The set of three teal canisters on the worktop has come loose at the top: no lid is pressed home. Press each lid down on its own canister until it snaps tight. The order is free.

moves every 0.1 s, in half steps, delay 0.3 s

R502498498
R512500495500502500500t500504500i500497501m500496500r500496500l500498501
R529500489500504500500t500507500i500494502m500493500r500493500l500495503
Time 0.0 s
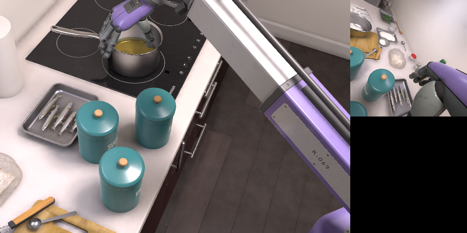C550 R490685456500600500409500459093t515490622i521603619m504605623r487605619l472601598e530642452

R549506484500506500500t500510500i500491503m500490500r500490500l500493504
R562512478500508500500t500510500i500490503m500489500r500490500l500493503
R568524476500510500500t500511500i500489502m500489500r500490500l501493503
R568536476500510500500t500511500i500489501m500489500r500489500l501493503
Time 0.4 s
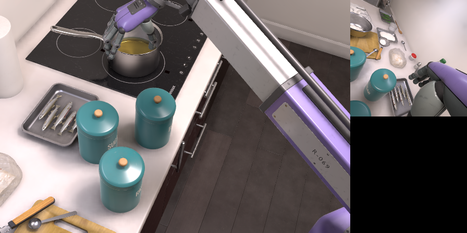C550 R495686454500600500408500461086t515497622i521598621m504598623r488598620l472597601e535643450

R562552478500512498500t500510500i500489501m500489500r500489500l500494502
R553564481500512498500t500507500i500494500m500490500r500490500l500493502
R539566487500510500500t500506500i500495500m500495500r500496500l500492502
R527562490500508500500t500505500m500497500r500497500
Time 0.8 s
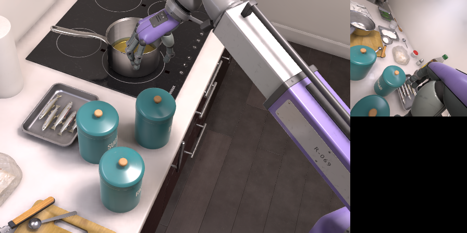C550 R508693450500600500405500468059t515510622i521584623m504584623r488585620l472588605e548649443

R518550494500508500500t500499500m500498500
R510538495t501513497i500490499m500493499
R504520498t500498500i500499500m500499500
Rt499500500i500501500m500501500
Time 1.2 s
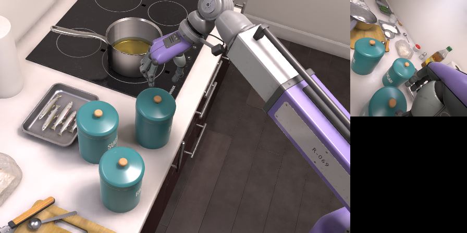C550 R514705448500600500403500474048t515516622i521579623m504578623r488579620l472580607e555660439

R500500498t499496501l500499500
hold
hold
Rl500501500
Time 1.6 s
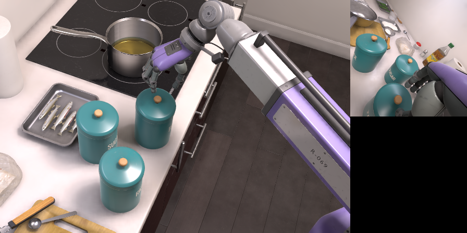C550 R515708448500600500403500475045t515517622i521577623m504577623r488579620l472579607e556663439

Rl500501500
hold
R500496496l501499500
hold
R500498498
Rl500501500
hold
R500502498
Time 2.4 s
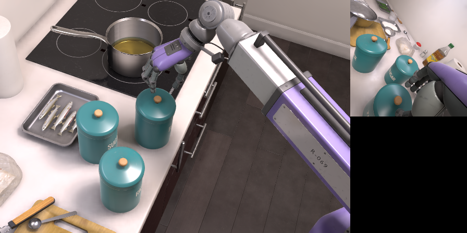C550 R514708448500600500403500475045t515517622i521577623m504577623r488579620l473580607e555662439

R492514497
R486526497
R484536499
R490538499
R496536498
R498530498
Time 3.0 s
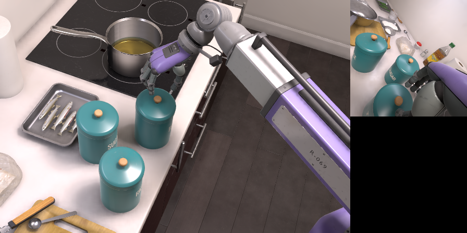C550 R513712448500600500403500475045t515517622i521577623m504577623r488579620l473580607e554666439

R500524498
R500518498
R496514502
R492512505
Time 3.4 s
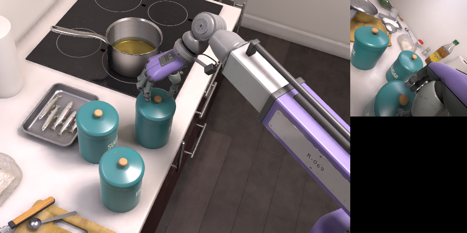C550 R512719448500600500403500475045t515517622i521577623m504577623r488579620l473580607e553672439

R489510507
R491510507
R494512505
R498514500
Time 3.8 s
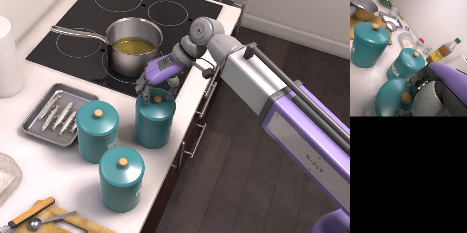C550 R511722449500600500403500475045t515517622i521577623m504577623r488579620l473580607e552674440

R500514498
R500516498t501500500
hold
hold
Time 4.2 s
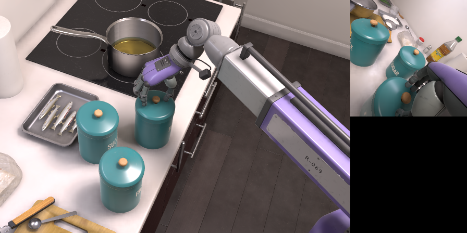C550 R510724449500600500403500475045t514517622i521577623m504577623r488579620l473580607e551675440

R498510500
R498486500t502500501
R496458498
R483436489
R464436479
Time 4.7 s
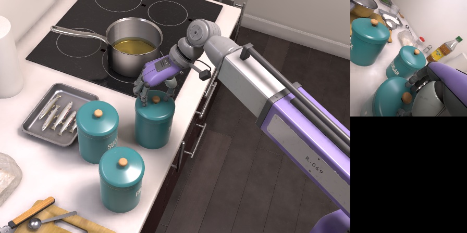C550 R510724449500600500403500475045t514517621i521578623m504577623r488579620l473580607e551675440

R433454466t499500500
R410472458500502500500
R397488451
R397500449
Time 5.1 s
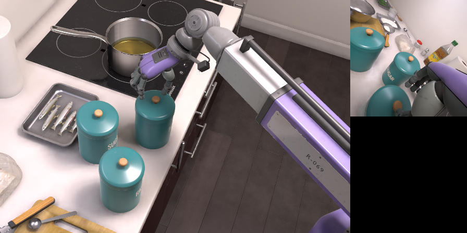C550 R505713447500600500403500475045t516517622i521578623m504577623r488579620l473580607e545666438

R408510454
R422514461
R443516473
R464514481
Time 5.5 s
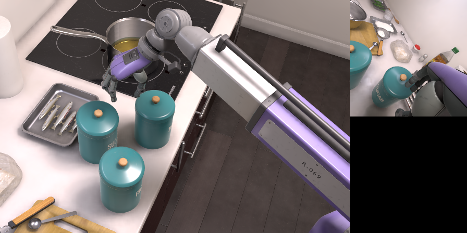C550 R485711438500600500403500475045t515517622i521578623m504577623r488579620l473580607e527665431

R483508489
R495502494
hold
R502500500
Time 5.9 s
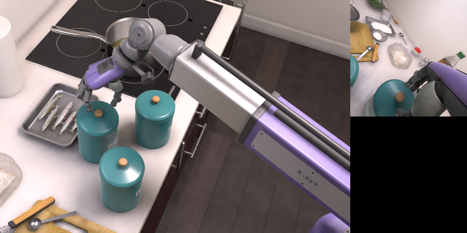C550 R474714433500600500403500475045t515517622i521578623m504577623r488579620l473580607e520667428

hold
hold
R500512496
R499524492
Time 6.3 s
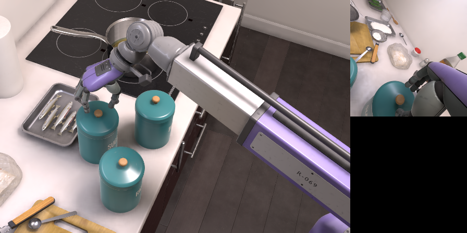C550 R474715433500600500403500475045t515517622i521578623m504577623r488579620l473580607e520668428

R499528492
R500522496
R498518502
R495514507
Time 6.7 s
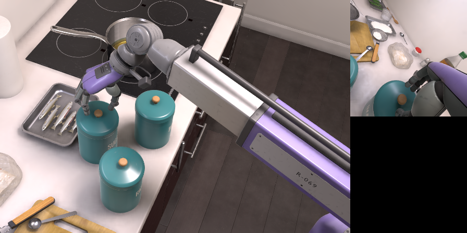C550 R474718432500600500403500475045t515517622i521578623m504577623r488579620l473580607e520671427

R491510509
R491510509
R494510505
R498510500
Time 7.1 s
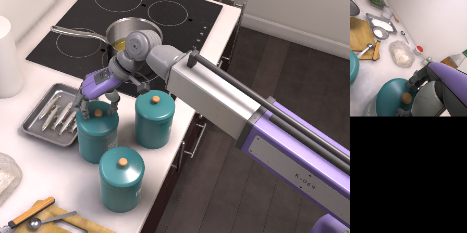C550 R473722433500600500403500475045t515517622i521578623m504577623r488579620l473580607e519674428

R502510498
R502512498
hold
Rt501500500
